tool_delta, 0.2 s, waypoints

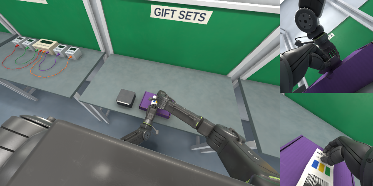R 134 678 391, -16 97 17, 35 -11 93, 12, tips 13 28 104, 18 52 105, 4 52 105, -11 53 102, -23 55 92. L 115 665 308, 36 46 81, -19 89 -42, 0, tips 12 -34 104, 17 -43 105, 3 -43 105, -11 -41 102, -23 -40 91. Base. Head 17 57. Camera 744, 0 84 54, 100 0 0

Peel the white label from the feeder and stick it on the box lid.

R498499505500500500503t500498501i500500500m500501500r500500501l500500500 L500500500500500500501t500498499i500501500m500501500r500501500l500500500 B500500500 E499500
